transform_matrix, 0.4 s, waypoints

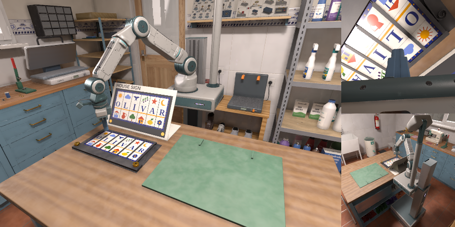R 582 -227 76, -5 0 -100, -72 -70 3, 0. Base. Camera 1169 424 531, -81 -40 -43, -42 90 -3
matrix: 0.697 -0.716 -0.047 0.582 -0.716 -0.698 0.005 -0.227 -0.036 0.030 -0.999 0.076; gripper: 0.000
base: 0.000 0.000 0.000

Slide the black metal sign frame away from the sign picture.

matrix: 0.983 -0.158 -0.093 0.511 -0.157 -0.987 0.011 -0.159 -0.094 0.004 -0.996 0.074
